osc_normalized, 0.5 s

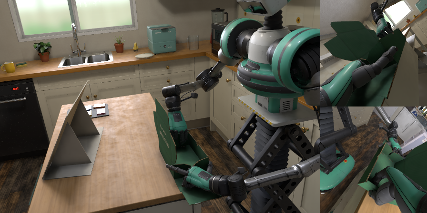R 343 -113 898, 2 -21 -98, -3 98 -21, 4, tips 15 35 123, 23 54 123, 9 54 124, -10 43 56, -22 42 51. L 383 117 840, 38 -47 -80, -49 63 -61, 0, tips 114 -50 55, 21 -45 63, 7 -43 59, -17 -146 97, -24 -37 54. Base. Camera 602 919 1516, -16 -91 -39, -98 20 -8

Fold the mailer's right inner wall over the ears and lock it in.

[0.013, -0.011, 0.013, 0.000, 0.003, 0.069, 1.00, -0.026, -0.191, 0.083, 0.011, 0.063, 0.025, 0.023, 0.094, 0.050, 0.000, 0.000, 0.000, 0.000, 0.000, 0.000, 0.000, 0.000, 0.000, 0.000, 0.000, 0.000, 1.00, 0.002, -0.042, -0.079, 0.000, 0.000, 0.000, -0.026, -0.018, 0.046, -0.083, -0.011, -0.014, 0.000, 0.000, 0.000, 0.000, 0.000, 0.000]
